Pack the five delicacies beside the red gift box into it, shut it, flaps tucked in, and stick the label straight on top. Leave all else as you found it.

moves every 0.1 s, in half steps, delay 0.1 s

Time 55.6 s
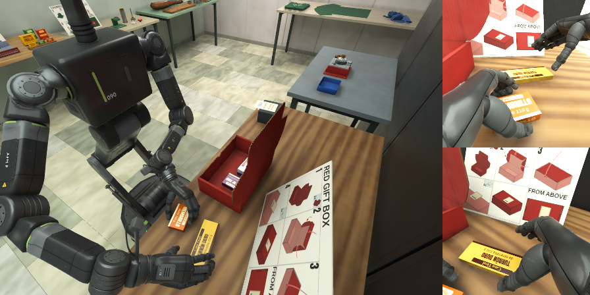C545 R477660298528582550594485471096t515491623i521601626m504603625r487604622l472601604e369622310 L460675332494570429406520527061t516491624i521414625m504417625r488415621l473414610e448654451

Lt499501500i500505500r500505500l499503500
Lt500501500r499505500l499504500
Lt501484498i500507499m500507499r499505500l499504500
Lt502467493i500516497m500510498r499505500
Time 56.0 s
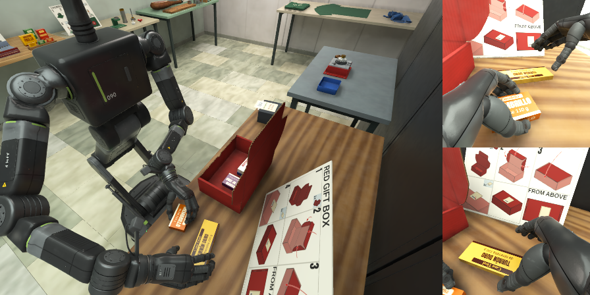C545 R477660298528582550594485471096t515491623i521601626m504603625r487604622l472601604e369622310 L460675332495570429406521527054t515489624i521422625m504418626r488420622l473420609e448653451

L499500503501500502500t503456487i500521495m500514497r500507499
Lt502462490i500518496m501513497l500502500
L499486503t501465491i500520496m501515497r500506499
L500460504t500470493i500516497m501513497e514494496
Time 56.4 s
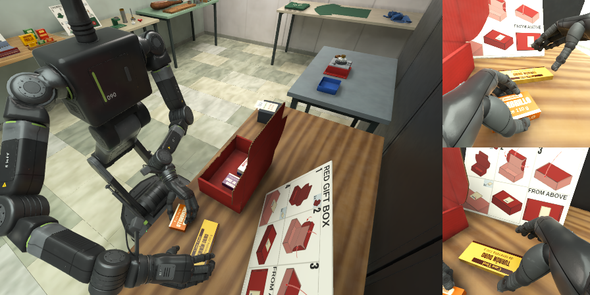C545 R477660298528582550594485471096t515491623i521601626m504603625r487604622l472601604e369622310 L460675332495571429406520527049t517485624i521424625m504419626r488421622l473422609e449653451

L513430509500502500500t499476495i500513498m500510498r500504500
L532410523500508500500t498482497i500509498m500508498r500502500
L560404539500512500500t498487498i500507499m500507499
L580408554498516501500t498490499i500505499m501506499e597466548
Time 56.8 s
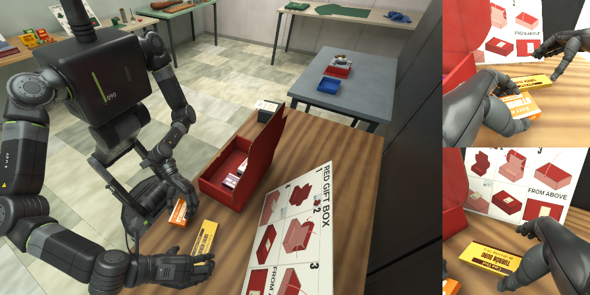C545 R477660298528582550594485471096t515491623i521601626m504603625r487604622l472601604e369622310 L462665333493571430406520529049t516486624i521424625m503419626r487421622l473422609e453652452

L595416562498520501500t498490499i500504499
L600424569500520500500t498486498i500505499m501507499
L603434576500520500500t499480497i500507499m500508498r501503500
L603446585500518500500t500477496i500509498e589430598
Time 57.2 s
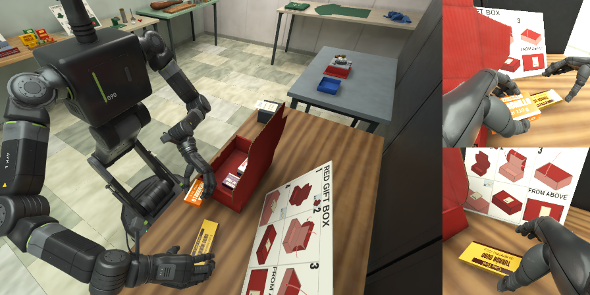C545 R477660298528582550594485471096t515491623i521601626m504603625r487604622l472601604e369622310 L481648345484571431411520541050t515488624i521425625m504420626r487422622l473423609e476642466

L604464593500516500500t500476496m500509498e577426610
L602484598500514500500r500504499e559426614
L596506590500512500500t500477496e539436603
L588528572500512500500e528444580
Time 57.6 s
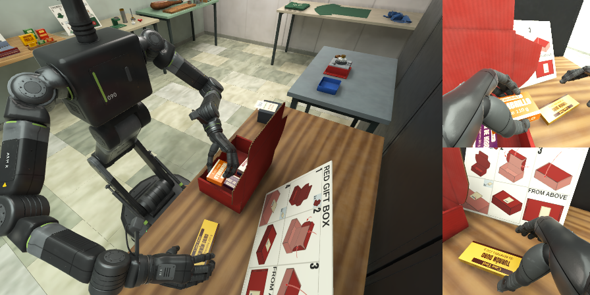C545 R477660298528582550594485471096t515491623i521601626m504603625r487604622l472601604e369622310 L497642360478571433415520549050t515487624i521425625m504420626r488422622l473423609e486632482

L563538537e515466537
L532538498500504500500
L503528477
L493514479
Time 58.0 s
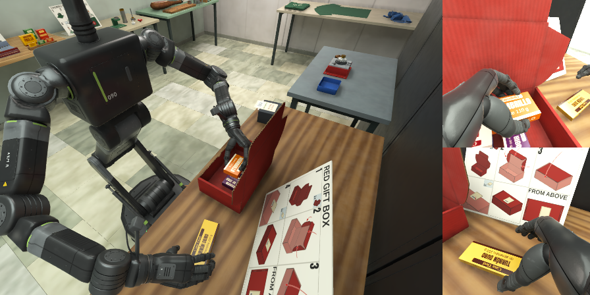C545 R477660298528582550594485471096t515491623i521601626m504603625r487604622l472601604e369622310 L510649368474571434418520554050t515487624i521425625m504420625r488422622l473423609e489625490

L495504494500500500500
hold
hold
L503524501
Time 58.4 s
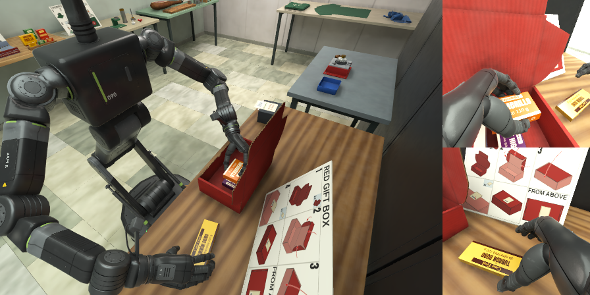C545 R477660298528582550594485471096t515491623i521601626m504603625r487604622l472601604e369622310 L509650366474571434418520554050t515487624i521425625m504420625r488422622l473423609e489626489

L504552498500502500500
L505578496
L505576496
L502566499
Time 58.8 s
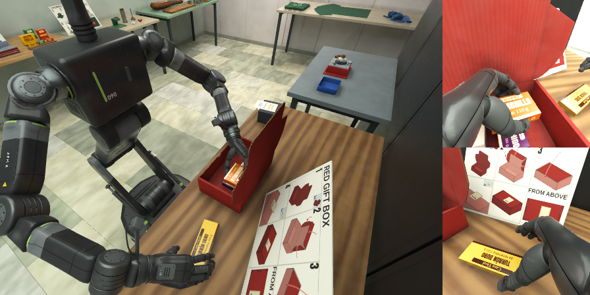C545 R477660298528582550594485471096t515491623i521601626m504603625r487604622l472601604e369622310 L510660365473571435419520555050t515487624i521425625m504420625r488422622l473423609e487629487

L501548502
L499524503
hold
R499498503
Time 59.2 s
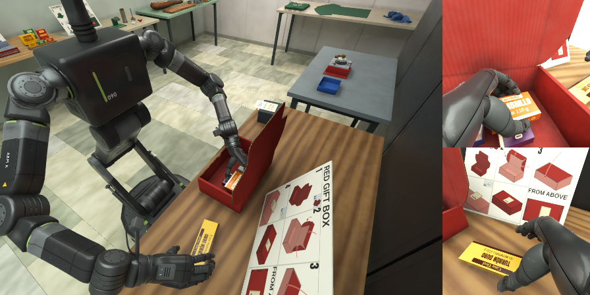C545 R477660298528582550594485471096t515491623i521601626m504603625r487604622l472601604e369622310 L511669365473571434419520555050t515487624i521425625m504420625r488422621l473423609e485632486

L501500502500500500500
hold
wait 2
R505510515t500508501i500498500m500494500r500495500l500496502 Lt500489499i499505500m501504500r500501500
R511524528500502500500i500492500m500489500r500489500 Lt499500500i499500500m500501500r500500501l500499500
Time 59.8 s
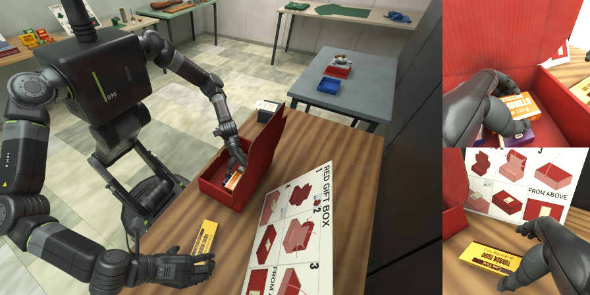C545 R477661298528582550594485471094t515492624i521600626m504602625r487603622l472600605e369622310 L511669365473571434419520555050t516487624i521425625m504420626r488422621l473423609e485631486

R516538539t500507500m500495500l500495502 Lt500501500i500499500m500499500r500499500
R517542538498504501500t500504500m500495500r500496500l500497501 Lt500501500i500498500m500498500r500498500l500498500
R517542536t500511501i500502500m500497500r500499500 Lt500502500i501497500m500498500r500498499l500497500
R516540535t500501500i500501499m500498500 Lt499502500i500496500m500497500r500497500l500497500
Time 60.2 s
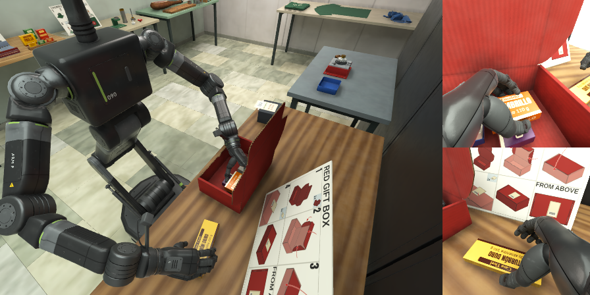C545 R480668304529582549594486469079t515500624i521593626m504595625r487594622l473592608e370625312 L511669365473571435419520555053t516489624i521424625m504418626r488420622l473421609e485631486

R515534528500502500500i500499499m500499500 Lt499508500i500487500m500492500r500491500l500491500
R513530525 Lt499513499i500485500m500490499r500488500l500490499
R507520515 Lt498513499i500489500l500492499
Lt498511499m500497500
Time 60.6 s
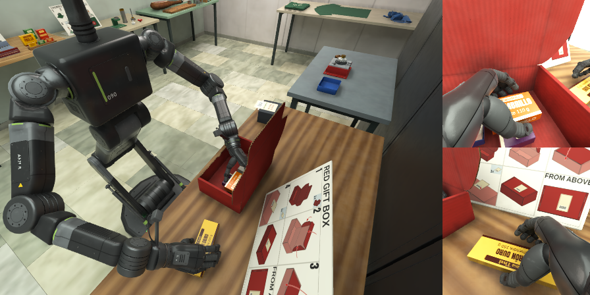C545 R483675310529582549594486468077t516501624i521593625m504593625r487594622l473591608e373629316 L511669365473571434419520555076t517499624i521409625m504408625r488409622l473410609e485631486

Lt497507499l500497499
R499500503t499500500 Ll500497499
L498500501t497502500
Rt499507500i500493500m500494500r500495500l499494501
Rt499512500i500487500m500489500r500489500l499489501 Lt496500500
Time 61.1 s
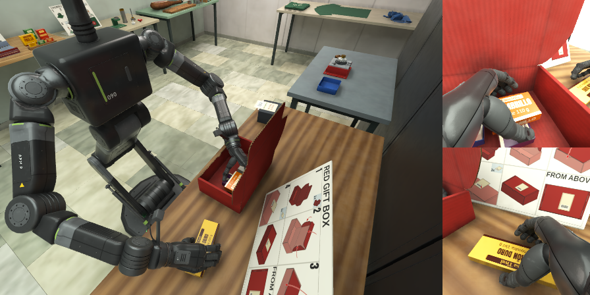C545 R483675310529582549594486468075t516501624i521591625m504592625r487593622l473589609e373629316 L511669365473571435419519555080t516503624i521408625m504408626r488407621l473406607e485631486

Rt499513500i500487500m500488500r500489500l499490500 Lt496499500
Rt499507500i500498500r500492500l500498499
Rt500513499i499495500m500499499r500494500l500504499 Lt496498500
Rt502529495i499487499m500496499l500501500 Lt496497499
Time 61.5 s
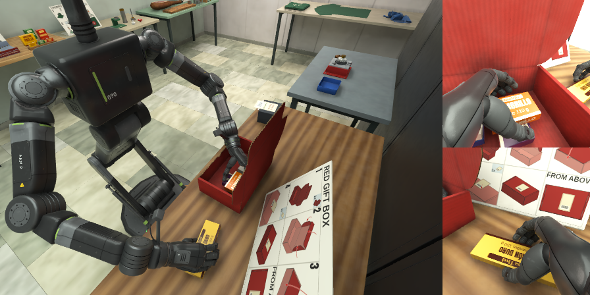C545 R483675310529582549594485469055t515512624i521581625m504582625r488584622l473582610e373629316 L511669365473571435419519555080t516503624i521408625m504408626r488407621l473406607e485631486

Rt503541489i499479497m500491498
Rt503535490m501487497r500496500 Lt496496500
R499486503t502537488i500476494m501480496r500494499l500497500 L499488503
R499462503t501532490i500478495m501481496 L499464503t496496500
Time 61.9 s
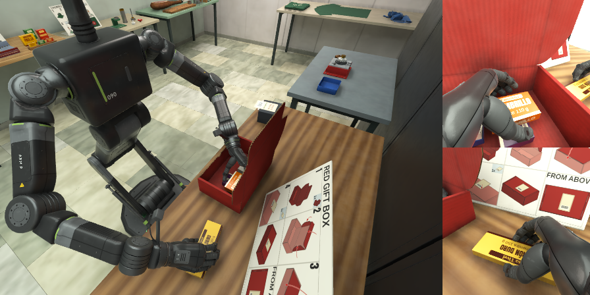C545 R483675310529582549594485469049t516518624i521579626m504584625r488584622l472583609e373629316 L510669365473571435419519555078t515501624i521408625m504408626r488407621l473406607e485631486

R503432512500502500500t500528493i500480496m501483497 L496432511t497497500
R506406528499506498500t499524495i500486498m501489499l501498500 L488404523t502499500e520466535
R512396554500510500500t499520496i500489498m500492499r500498500 L496400548499500503500t503501500
R521394579500514500500t498516498i500492499m500493499 L522410576499500507500
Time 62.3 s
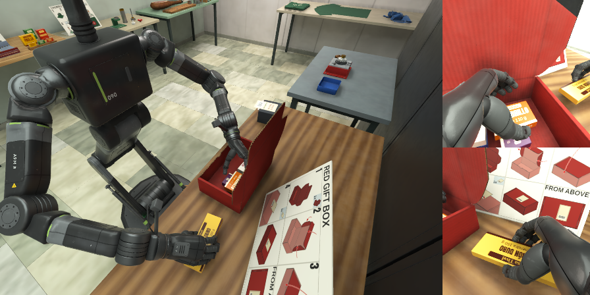C545 R484663313530582548593485466049t516515624i521577625m504582626r488581621l473580609e371626313 L510656367473571434419520555075t513498624i521408625m504408626r488407621l473406607e487629489

R530410599500516500500t498512498i500494499m500494499r500499500 L553434597501498513500
R541428613502516499500t498511499i500495500m501493499l500499500 L576454608502498514500
R549450621502514499500t499513498i500495499m501492498 L588466609501498517500
R555464624502512499500t499517497i500493499m501491498 L594468613501496517500
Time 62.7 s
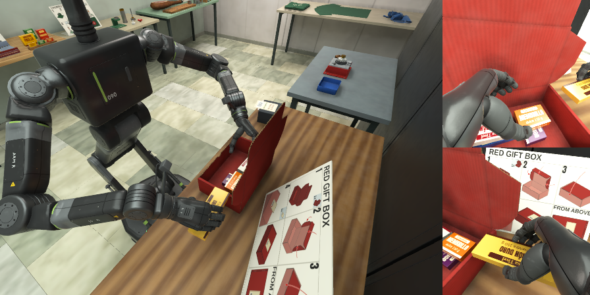C545 R491647334535582545589485457050t515514625i521576626m504582626r488581621l473580609e375625313 L521644387468569435416512554076t515499624i521408625m504408626r488407621l473406607e492610507

R555478624500512500500t500520497 L593468611501496517500
R557488624500512500500t500522496i500492498m500491498r500498500 L588468611501496517500
R557496624500510500500 L588468609501496517500
R559502620500510500500t500522496 L588470611502496519500
